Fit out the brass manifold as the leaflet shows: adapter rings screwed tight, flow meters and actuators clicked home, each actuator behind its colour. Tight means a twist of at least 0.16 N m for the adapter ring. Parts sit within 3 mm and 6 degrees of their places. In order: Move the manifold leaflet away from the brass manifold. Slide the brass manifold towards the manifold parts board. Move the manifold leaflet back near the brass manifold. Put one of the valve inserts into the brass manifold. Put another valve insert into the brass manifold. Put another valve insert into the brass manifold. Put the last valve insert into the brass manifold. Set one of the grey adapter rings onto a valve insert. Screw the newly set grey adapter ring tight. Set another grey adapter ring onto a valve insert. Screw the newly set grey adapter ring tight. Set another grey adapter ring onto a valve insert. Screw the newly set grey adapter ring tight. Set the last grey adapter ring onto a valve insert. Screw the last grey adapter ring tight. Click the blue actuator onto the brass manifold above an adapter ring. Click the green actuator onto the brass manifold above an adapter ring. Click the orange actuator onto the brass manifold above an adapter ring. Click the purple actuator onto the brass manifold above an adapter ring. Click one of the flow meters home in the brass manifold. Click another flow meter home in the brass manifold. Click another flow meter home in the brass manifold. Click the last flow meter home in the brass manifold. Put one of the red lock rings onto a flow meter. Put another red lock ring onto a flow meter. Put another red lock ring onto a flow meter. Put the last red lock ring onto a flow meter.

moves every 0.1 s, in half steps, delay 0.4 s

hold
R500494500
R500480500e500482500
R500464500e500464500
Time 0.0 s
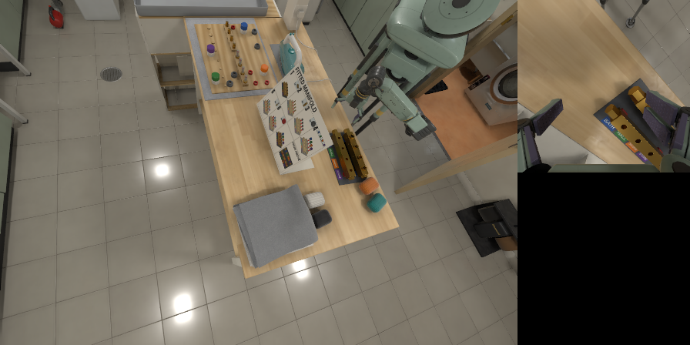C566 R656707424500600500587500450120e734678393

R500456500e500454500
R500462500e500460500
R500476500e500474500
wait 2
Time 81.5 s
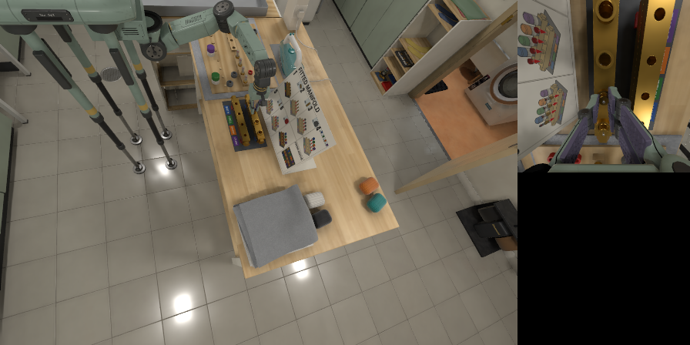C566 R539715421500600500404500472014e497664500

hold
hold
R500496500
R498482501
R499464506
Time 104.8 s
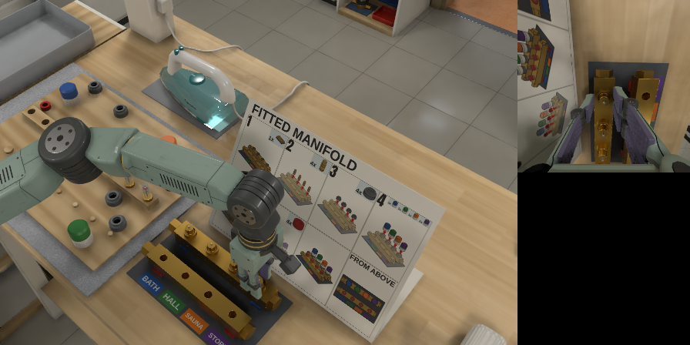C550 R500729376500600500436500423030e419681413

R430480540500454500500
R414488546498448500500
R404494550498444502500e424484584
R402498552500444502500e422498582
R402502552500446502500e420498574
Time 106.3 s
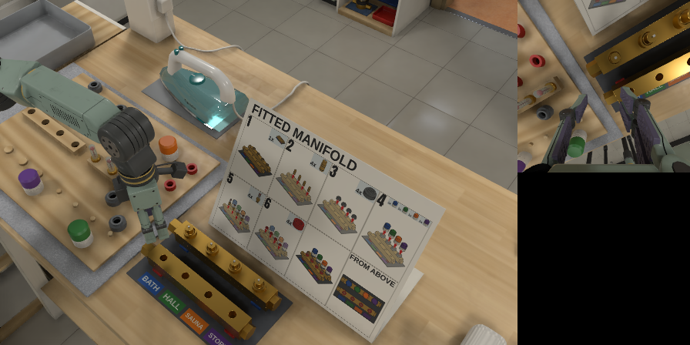C550 R445724406501600500539500408053e372673453

R460526520500468502500
R482516510500482502500
hold
R500500500
hold
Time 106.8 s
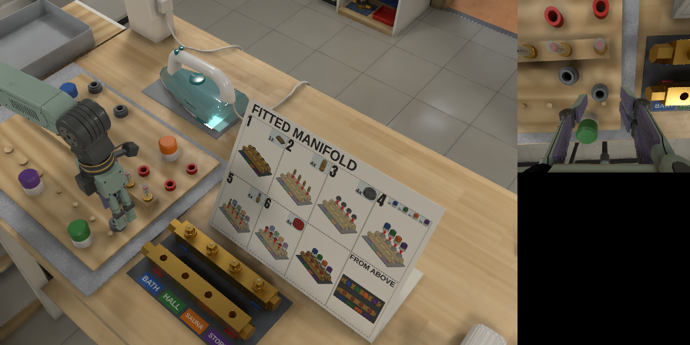C550 R425730417501600500575499434053e347678460

R502504500
R502514498
R502526496
R502532496
R500530498
R500522500
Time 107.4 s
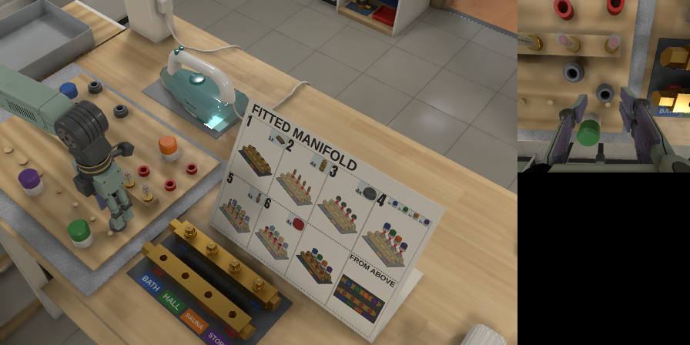C550 R424732418500600500578500438053e345678460

R500516500
hold
hold
hold
R500500500500500500460
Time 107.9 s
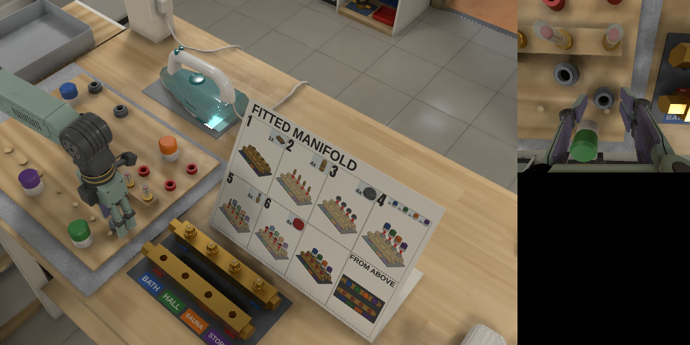C550 R424738417500600500578500438053e346680461

R500500500500500500460
R500500500500500500460
R500500500500500500460
R500500500500500500460
hold
hold
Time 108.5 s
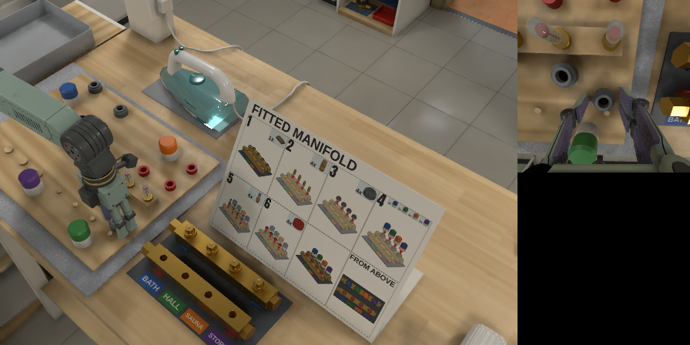C550 R424739417500600500578500438048e346681461

hold
R502488500500498500500
R508470498500494500500
R522454494500486500500
R538452490500474500500e540476488
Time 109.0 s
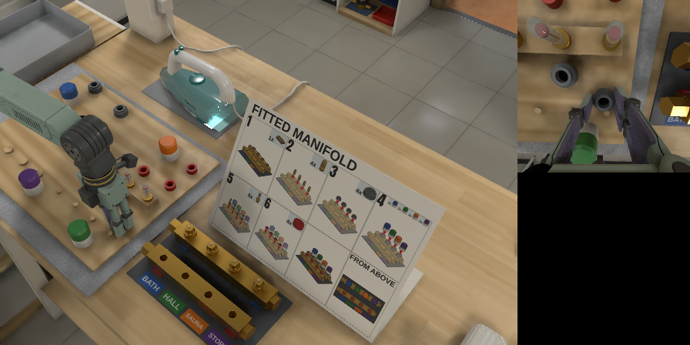C550 R424739417500600500578500438034e346681461

R552456488500466500500e558494492
R560462484500462500500e566498490
R562468484500462500500
R562472484500462500500
R562474484500464498500e558484478
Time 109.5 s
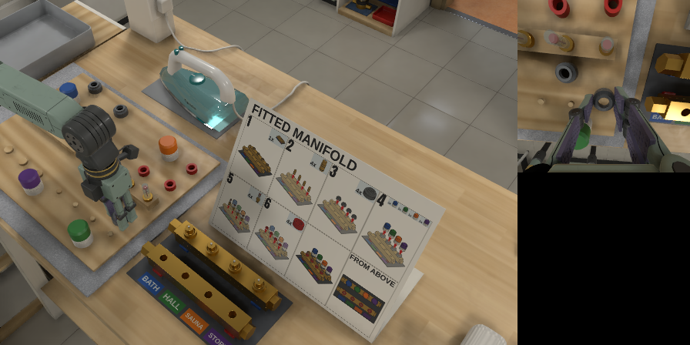C550 R429732416500600500584500446034e349676459

R564478484500462498500e564506484
R564482484500462500500e562506482
R562486484502464500500e556492474
R558488484502464498500
R556492486502462498500
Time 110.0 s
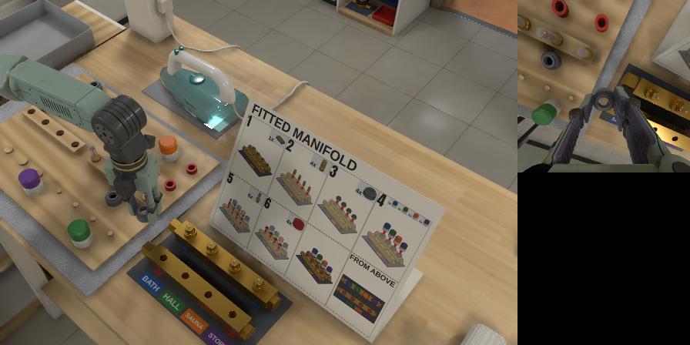C550 R444723412500600500597500476034e365673455

R548502488500466498500
R540514490500470498500
R526518494500478498500
hold
hold
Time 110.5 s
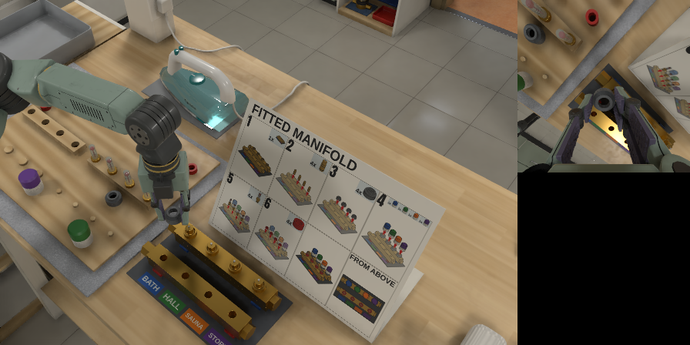C550 R460720408499600500600500510034e380672448

hold
hold
R500512498
R500524496
R500532496
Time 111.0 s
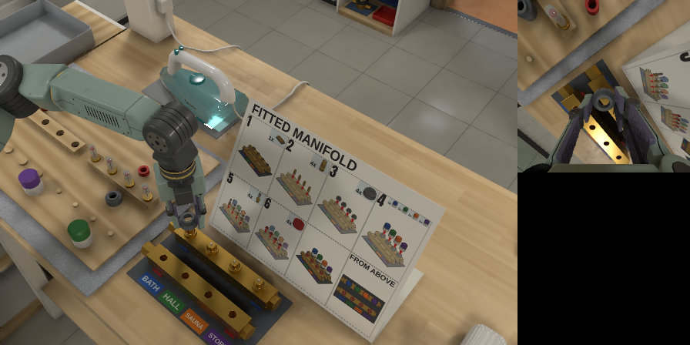C550 R465722406500600500597500525034e384672445

R500532498
R500526500
R500518500
R500510500
hold
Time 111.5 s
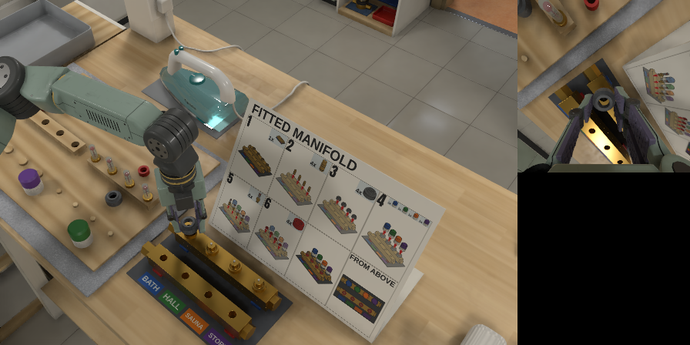C550 R465726406500600500597500525034e385673446

hold
R500506500500542500500
R500506500500586500500
R500506500500608500500
R500506500500608500500
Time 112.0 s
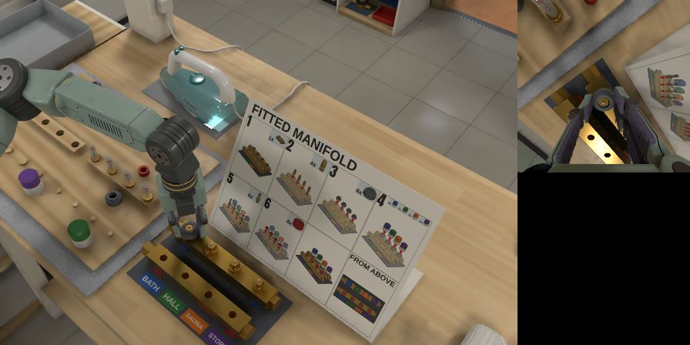C550 R465730406500600500597500525034e385674447

R500506500500612500500e508536510
R500506500500610500500
R500506500500608500500
R500506498500608500500
R500506498500612500500
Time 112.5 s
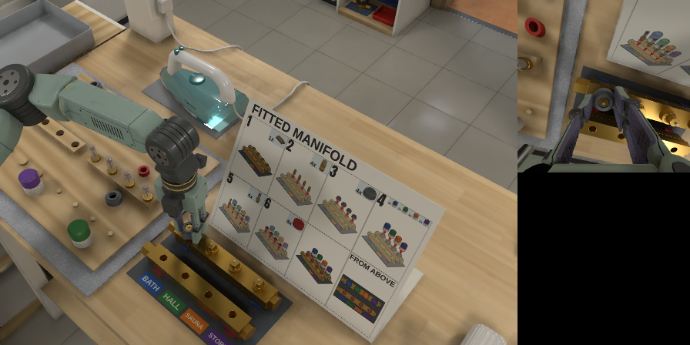C550 R465730406500600500587500451034e386679448

R500506498500612502500
R500506498500612502500e500500500
R500506498500610502500
R500506498500610500500
R500506498500610500500e500506502
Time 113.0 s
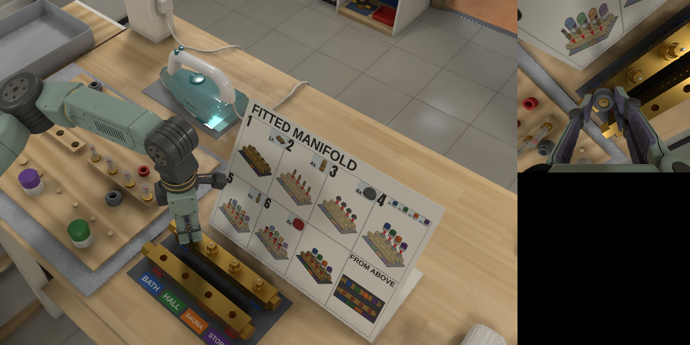C550 R465730406501600500510500401034e388686449

R500506498500610502500e498490498
R500506498500608502500
R500506498500608500500
R500506498500612500500e500500500
R500506498500610502500
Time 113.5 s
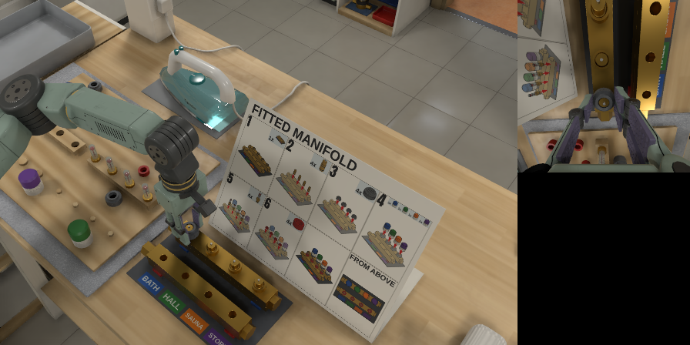C550 R465730406501600500424500435034e388687450

R498506498500612502500e502504500
R498506498500612500500e502508502
R498506498500612500500e498494500
R498506498500610502500
R498506498500608502500
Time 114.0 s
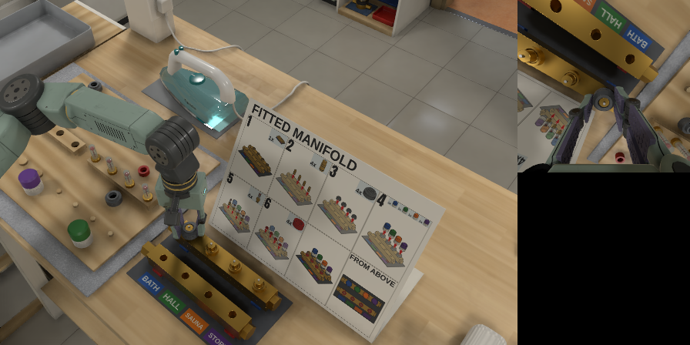C550 R465730406500600500403500524034e388686449

R498506498500610502500e504510500
R498506498500606502515e496488498
R498506498500568500511
hold
R500500500500504500500
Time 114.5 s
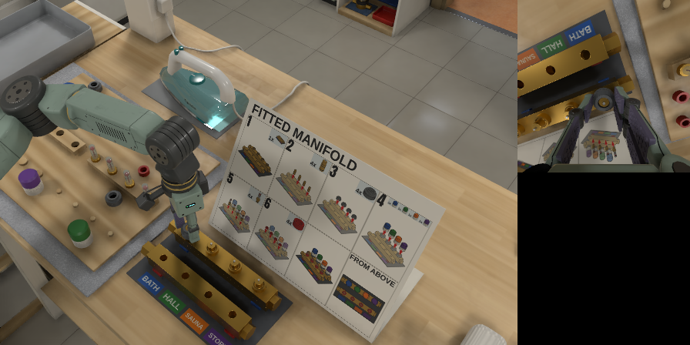C550 R465730406500600500465500593034e388688450

R500498500500492502500
R500498500500456500500
R500500500502416500500
R500500502502394500500
R500500500500388500500
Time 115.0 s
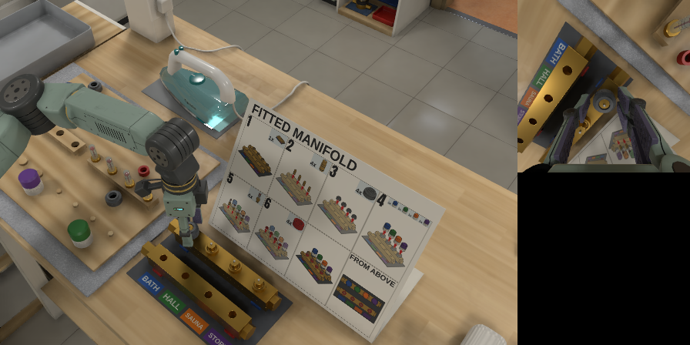C550 R465731406500600500503500600045e388687450

R500500500498388500500
R500500500500388500500e490466492
R500500500500388500500
R500498500500388500500e496490498
R500500500500390500500e500502502
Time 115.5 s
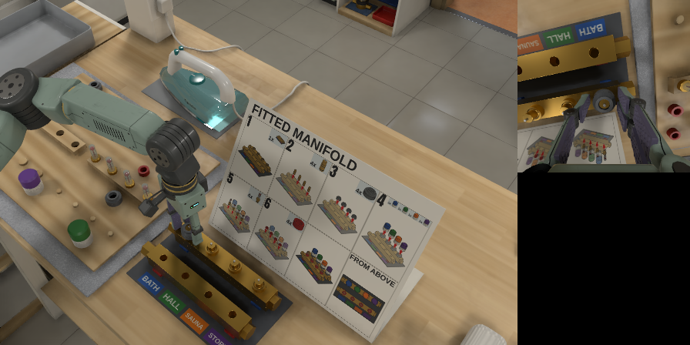C550 R465731406500600500432500573045e387682449

R500500500500388500500e500498500
R500500500500388500500e500502502
R500500500500388500500
R500500500500388500500e500502500
R500498500502388500500e500504500
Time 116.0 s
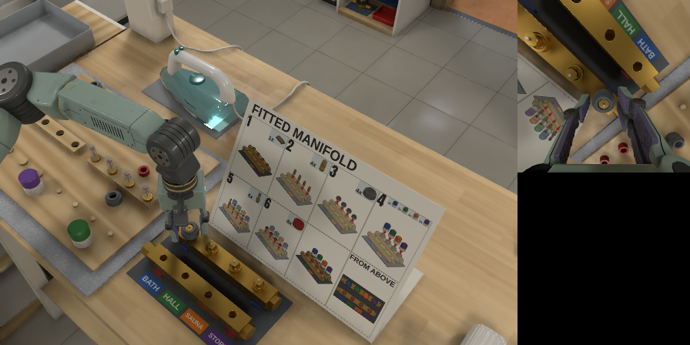C550 R465731406500600500401500483045e386677448

R500500500500388500500
R500500500500388500500e500504502
R500500500500390500500
R500502500500388500500e500500500
R500500500502390500500e500504502
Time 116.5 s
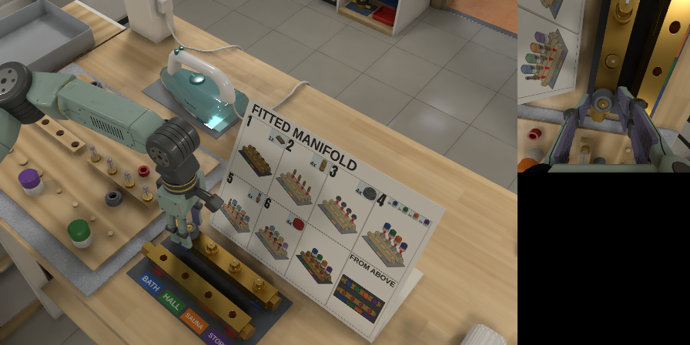C550 R465730406500600500461500408045e386677448

R500500500500388500500
R500500500500388500500e500504502
R500498500500388500500e500504502
R500500500500388500500
R500500500500394500500e502504500
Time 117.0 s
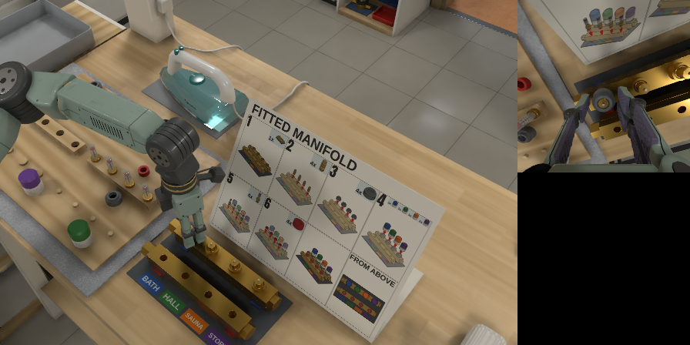C550 R465730406500600500555500416045e385677448

R500500500500434500500
R500502500500474500500e504514504
hold
R500500498500500500479
R500500500
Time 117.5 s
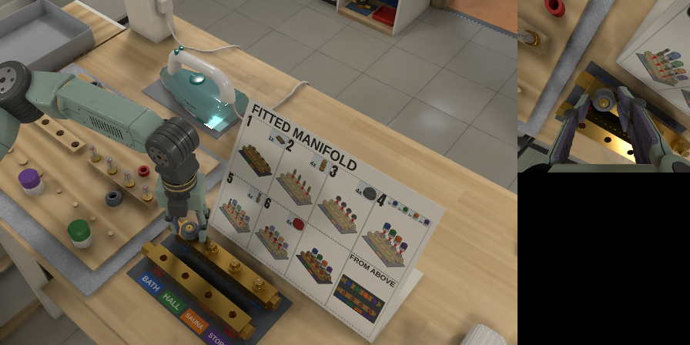C550 R465730406500600500600500496045e385677448

hold
hold
hold
hold
hold
hold
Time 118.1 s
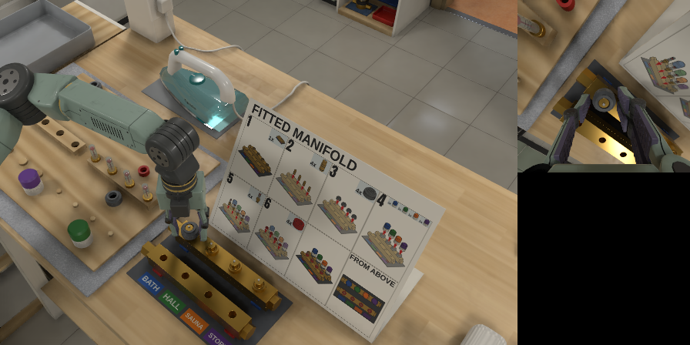C550 R465730406500600500600500501045e386679448

hold
hold
hold
hold
hold
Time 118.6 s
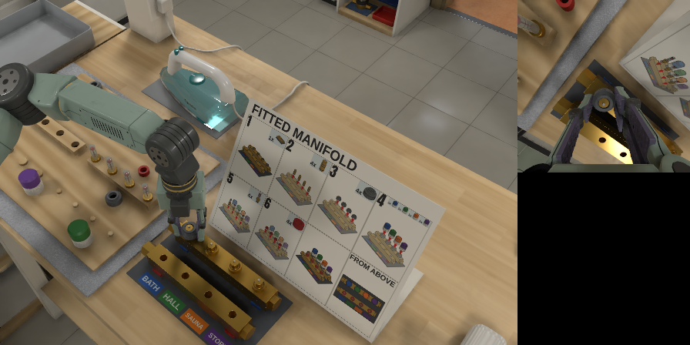C550 R465730406500600500600500501034e386679448

hold
R500500500500544500500
R500500500500588500500
R500500500500612500500
R500500500500610500500
R500500500500610500500
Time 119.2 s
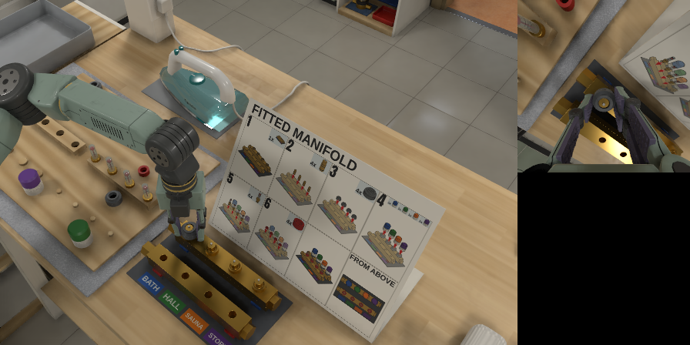C550 R465730406500600500600500501034e386679448

R500500500500612500500
R500500498500610500500
R500500498500614500500e504506500
R500500498500612500500
R500500498500612500500
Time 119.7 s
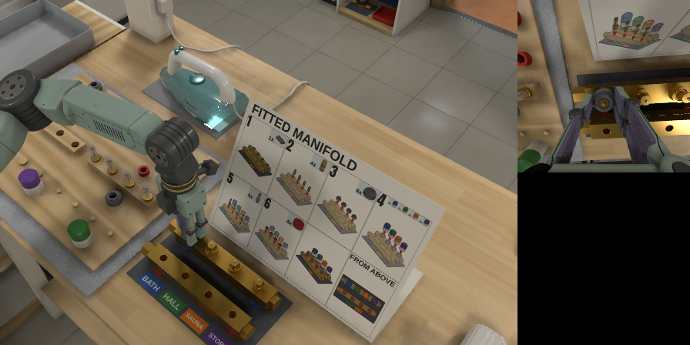C550 R465730406500600500564500423034e387684449

R500500498500612502500e504504498
R500500498500610500500e498484496
R500500496500612500500
R500500496500614500500
R500500496500614500500e502502500
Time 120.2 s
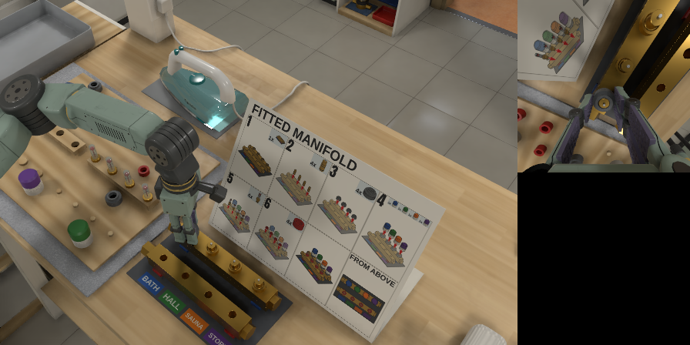C550 R465730406500600500470500405034e388688450

R498500496500612500500e498490498
R498500496500610500500
R498500496500612500500e502506500
R498500496500614500500e496492500
R498500498500612500500
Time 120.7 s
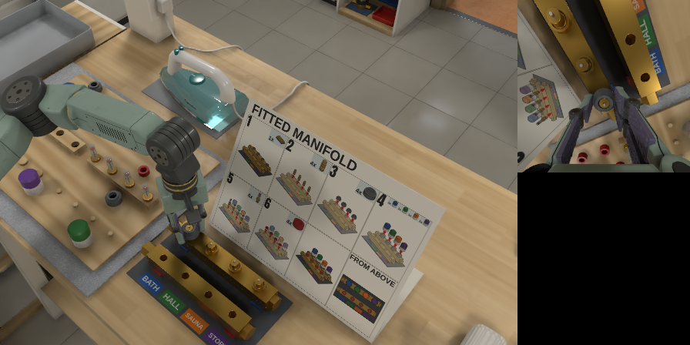C550 R465731406500600500404500473034e388687450

R498500498500612500500
R498500498500612500500e500500500
R498500498500612502500e496486498
R498500498500604502515
R498500498500568500511
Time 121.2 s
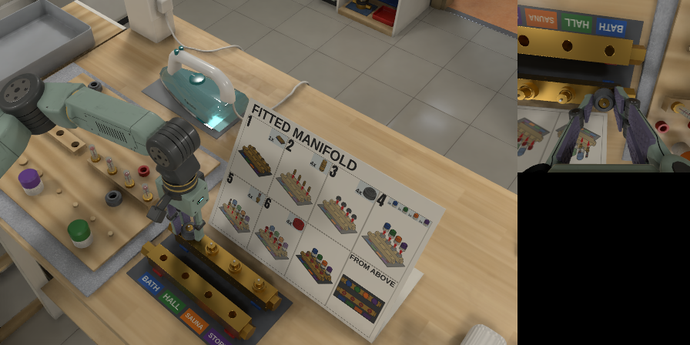C550 R465731406500600500424500565034e388687450

R498500500500526500500
hold
R500500500500492502500
R500500500500456500500
R500500500500416500500
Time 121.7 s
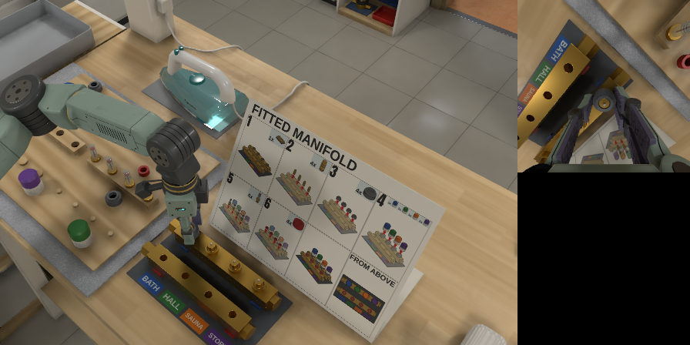C550 R465731405500600500502500600037e388687450

R498500500500394500500
R500500500500390500500
R500500500500388500500
R500500500500388500500
R500500500500388500500
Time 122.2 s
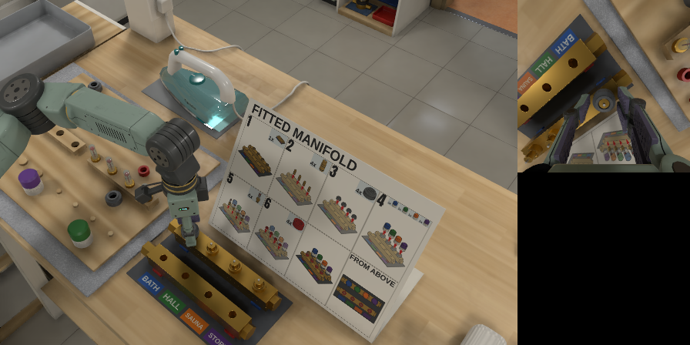C550 R465731406500600500474500597045e388686449

R500500500500388498500
R500500500500388498500e496490498
R500500500500388500500
R500500500500390500500e500490496
R500498500500388500500e500502502
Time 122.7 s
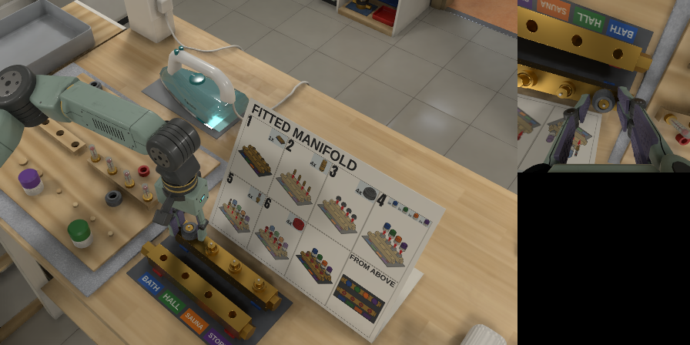C550 R465731406500600500405500532045e386679448

R500500500500388500500
R500502500500390500500e502508502
R500500500500390500500e502508502
R500500500500388500500
R500498500500386500500e500496498
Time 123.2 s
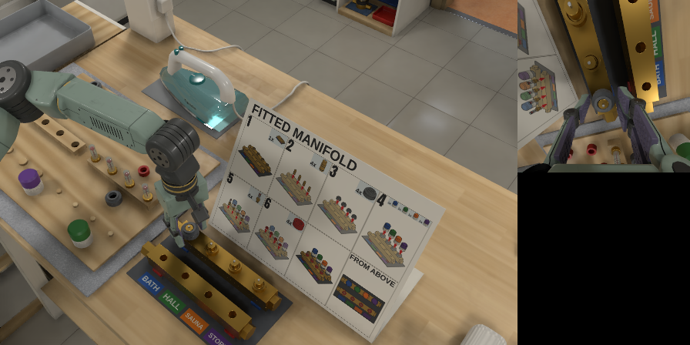C550 R465730406500600500422500438045e385677447

R500498500500388500500e500504502
R500502500500390500500
R500500500500388500500e502502500
R500500500502388500500e500502500
R500502500500388500500e498498500
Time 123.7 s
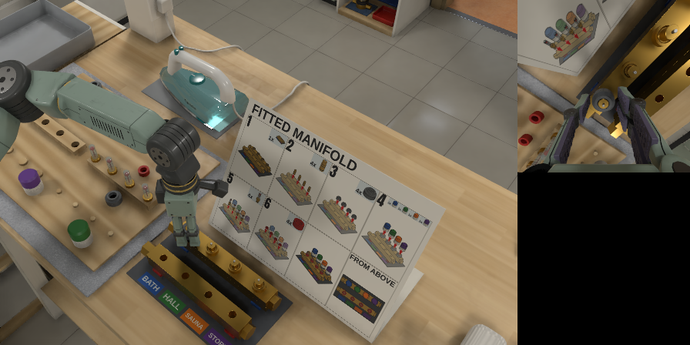C550 R465730406500600500510500400045e385676447

R500500500500388500500e502502500
R500498500500394500500
R500500500500430500500
hold
hold
